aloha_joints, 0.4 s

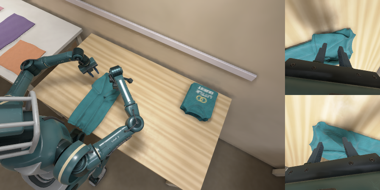R joints 81 25 -69 82 -101 94 114, 547 -86 911, 13 16 -98, -85 -48 -19, 55. L joints 83 30 -73 85 -97 88 114, 547 103 906, 14 -20 -97, 86 -47 22, 32. Torso joints 296. Base. Camera 124 -480 1844, 42 20 -89, 49 -87 3
[1.453, 0.526, -1.280, 1.483, -1.686, 1.544, 1.987, 0.29, 1.421, 0.436, -1.203, 1.438, -1.765, 1.646, 1.998, 0.50, 0.296, 0.000, 0.000, 0.000]

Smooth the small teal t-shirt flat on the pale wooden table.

[1.440, 0.578, -1.291, 1.563, -1.684, 1.541, 1.705, 0.29, 1.422, 0.427, -1.223, 1.462, -1.761, 1.628, 1.736, 0.50, 0.296, 0.000, 0.000, 0.000]
